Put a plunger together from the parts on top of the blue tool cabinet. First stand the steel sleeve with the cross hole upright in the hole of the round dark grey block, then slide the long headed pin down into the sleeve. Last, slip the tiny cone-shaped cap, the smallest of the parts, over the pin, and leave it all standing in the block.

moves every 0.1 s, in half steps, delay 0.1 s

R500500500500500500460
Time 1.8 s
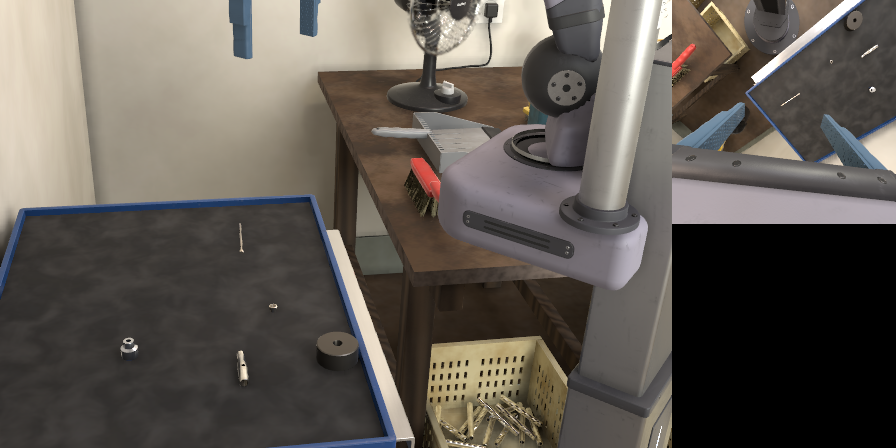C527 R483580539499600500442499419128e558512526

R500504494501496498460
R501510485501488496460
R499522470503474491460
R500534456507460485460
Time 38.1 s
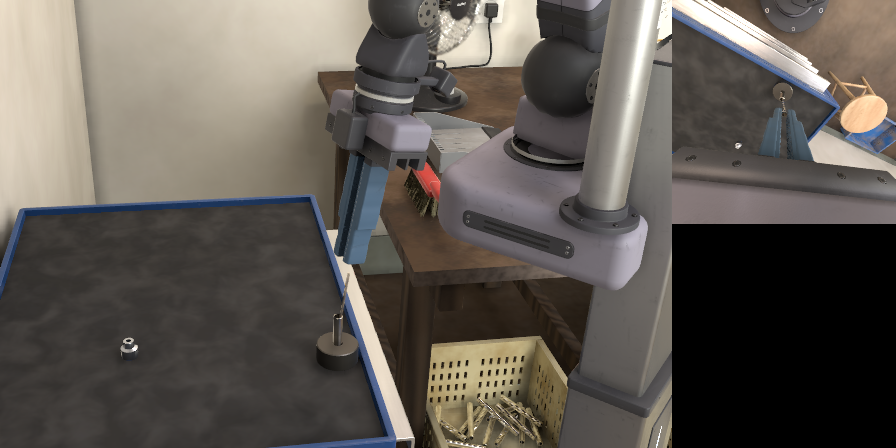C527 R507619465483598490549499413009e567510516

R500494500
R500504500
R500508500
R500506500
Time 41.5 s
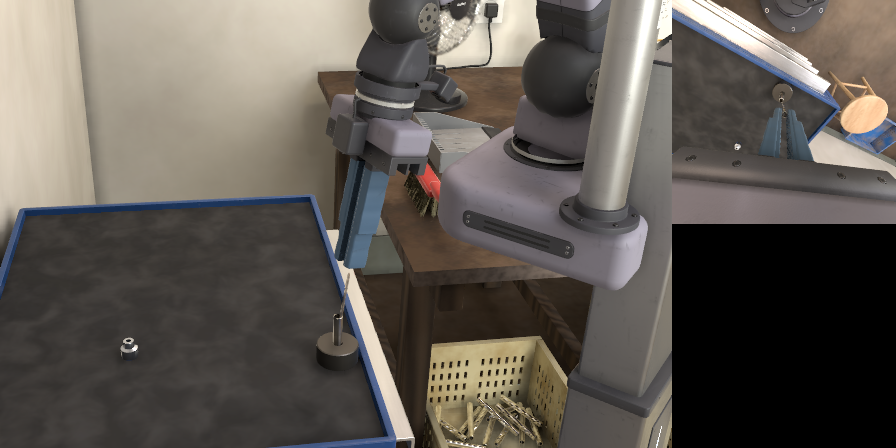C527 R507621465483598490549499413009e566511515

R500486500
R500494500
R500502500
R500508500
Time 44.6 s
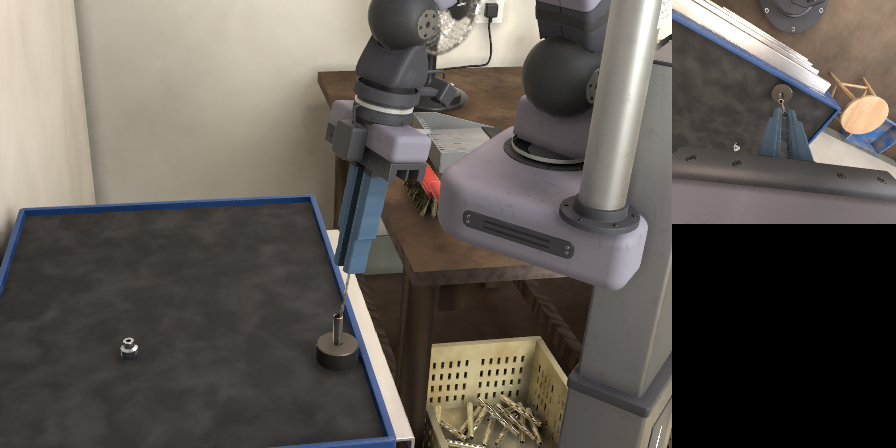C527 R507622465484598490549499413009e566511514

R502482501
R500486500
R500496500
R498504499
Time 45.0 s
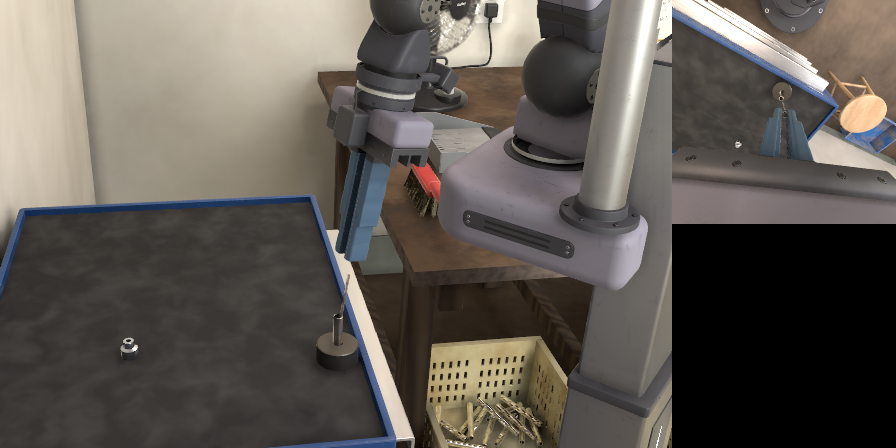C527 R507618465484598490550499413009e568510516

R500506500
R500506500
hold
hold
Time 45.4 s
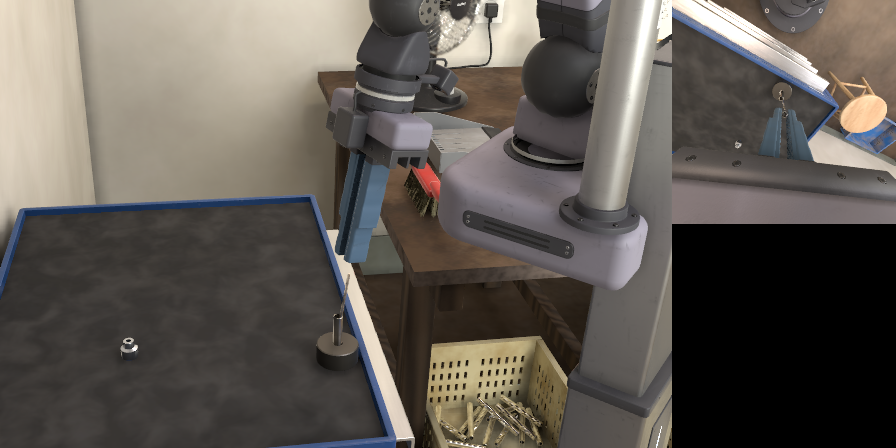C527 R507619465484598490549499413009e567510516

hold
R500502500
R500504500
R500506500
R500506500
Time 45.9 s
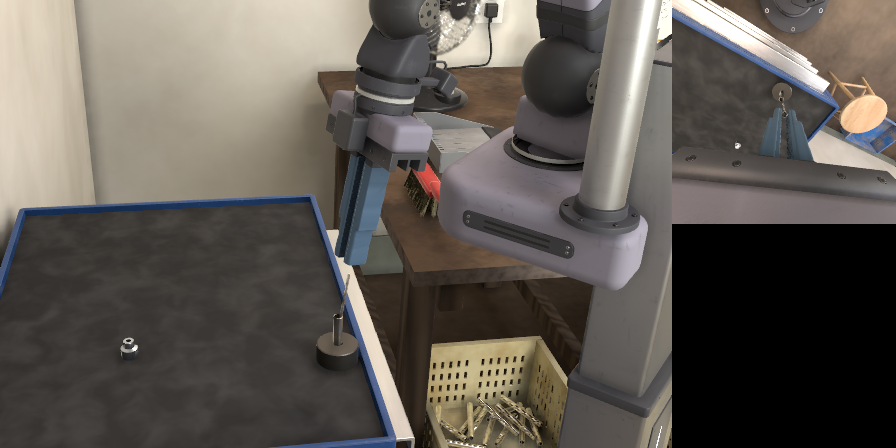C527 R507620465484598490549499413009e567510515

R500506500
R500508500
R500510500
R500508500
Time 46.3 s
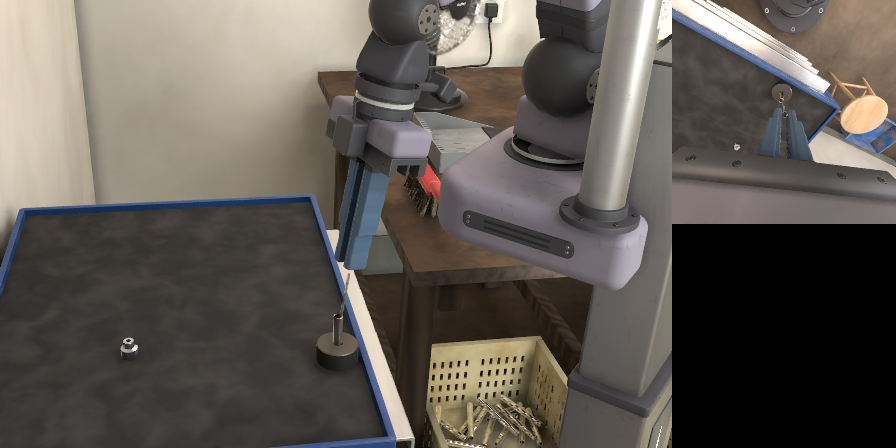C527 R507622465484598490549499413009e566511515

R500506500
R500506500
R501506498
R501506498
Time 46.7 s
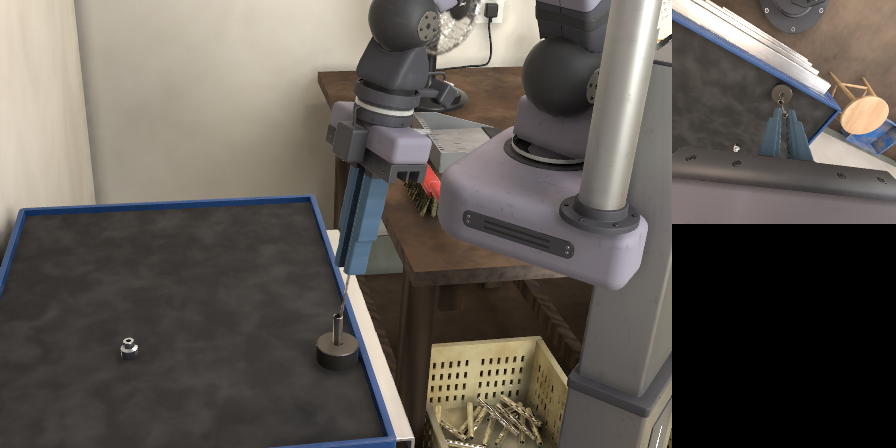C527 R507623465484598490549499413009e565511514

R500508500
R497510501
R500500500
hold
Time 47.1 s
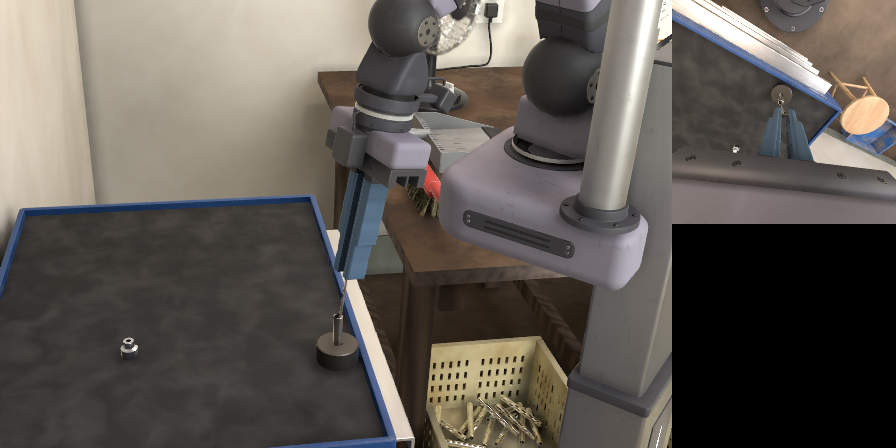C527 R507625465483598490549499413009e565511513

hold
hold
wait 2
R499494502
R499488502
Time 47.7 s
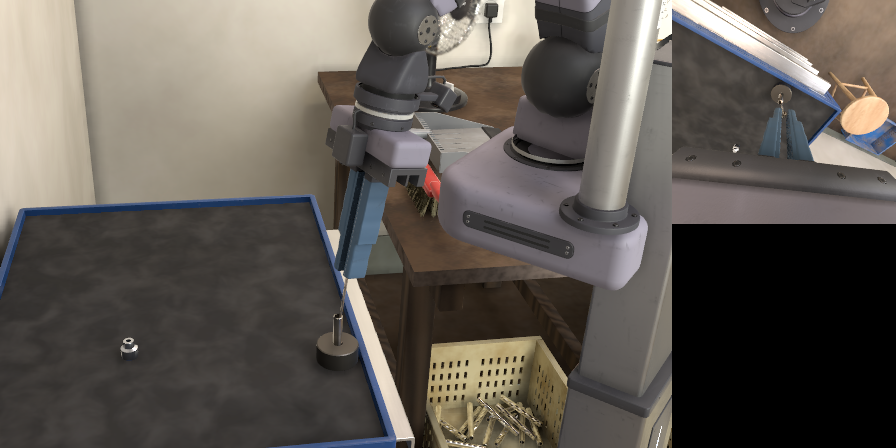C527 R507624465484598490549499413009e565511514

R500482500
R498480499
R500482500
R500486500
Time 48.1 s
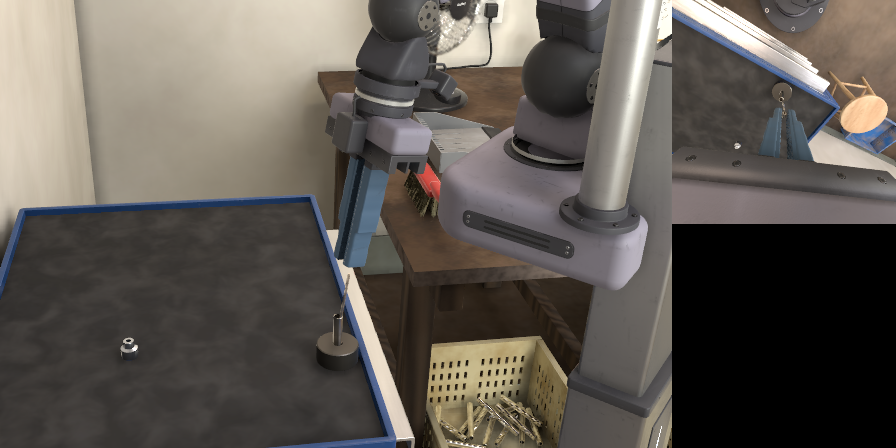C527 R507621465483598490550499413009e566511515

R500494500
R500502500
R500506500
R500508500
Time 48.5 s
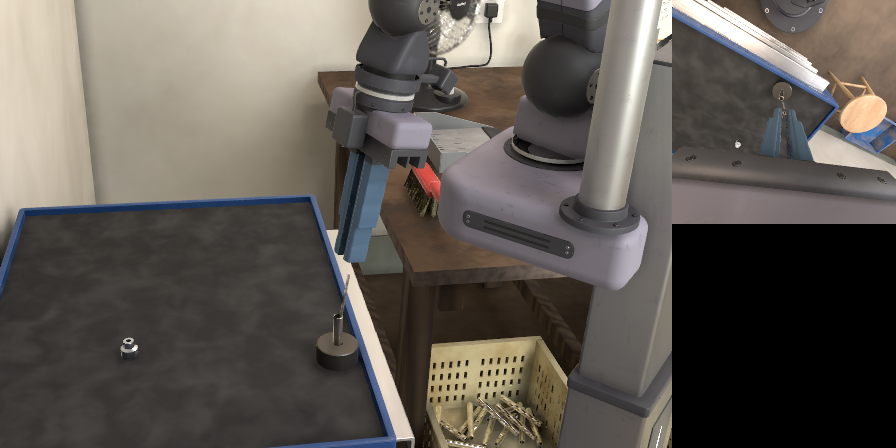C527 R507619465484598490549499413009e567510516

hold
hold
hold
R500502500
R498504499
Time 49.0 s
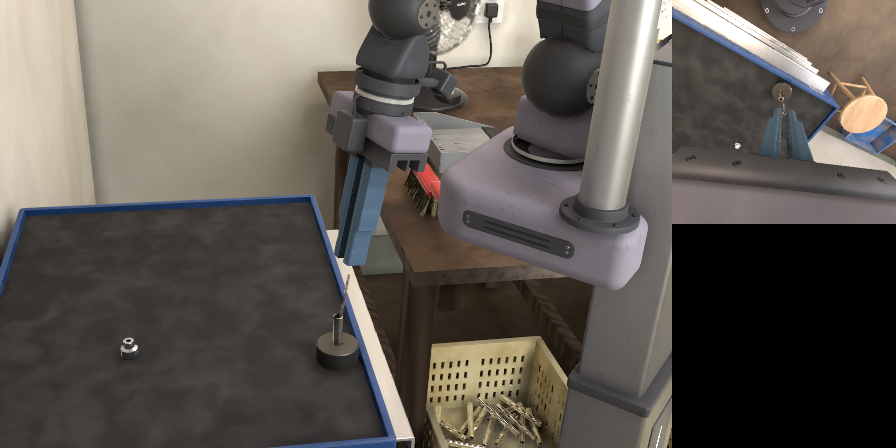C527 R507620465484598490549499413009e567510515

R498506499
R499504497
R501506498
R500506500
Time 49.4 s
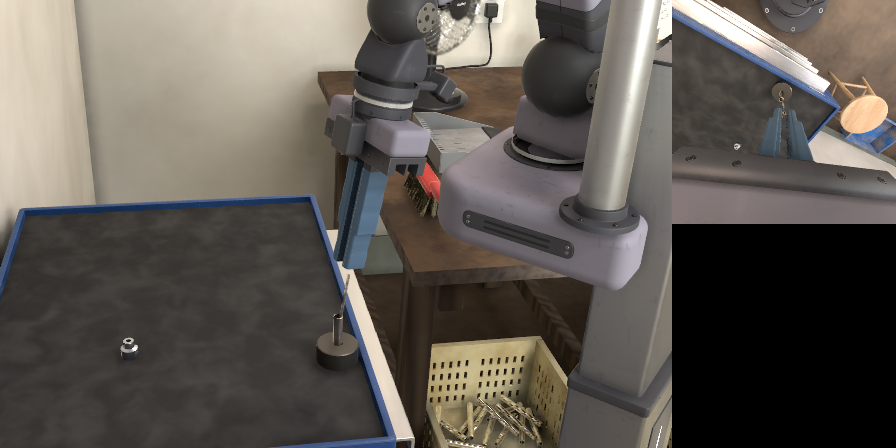C527 R506621465484598490549499413009e566511515

R500506500
R500506500
R500506500
R500506500
